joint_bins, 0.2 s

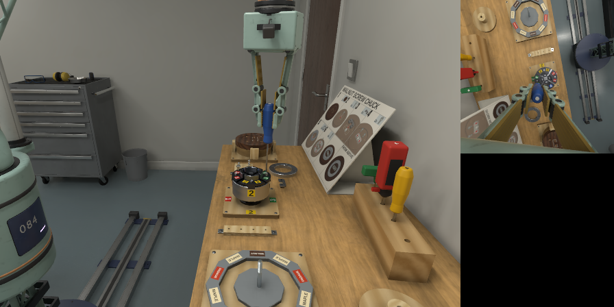R joints -5 30 97 0 53 116, 796 68 243, 0 0 -100, -93 36 0, 25. Torso joints 153. Camera 731 -645 432, -4 93 -38, 100 5 0

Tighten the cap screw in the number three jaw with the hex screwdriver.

128 128 128 128 128 66 0 128
